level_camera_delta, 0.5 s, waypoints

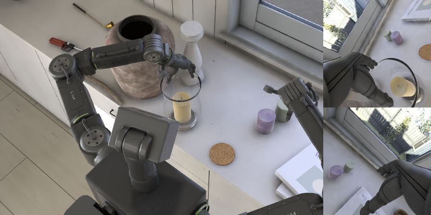R 334 1030 725, 0 100 0, 65 0 76, 81, tips 13 -10 103, 18 89 104, 3 90 105, -11 90 102, -24 88 86. L -19 1116 937, -8 100 2, -94 -7 -33, 79, tips 13 6 104, 18 -85 105, 3 -86 105, -11 -86 102, -24 -85 88. Camera 2200, -6 81 59, 100 8 0

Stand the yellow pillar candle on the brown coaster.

R500498499500500500500 L500513503500500502501t500500500i500500500m500500500r500500500l500499500
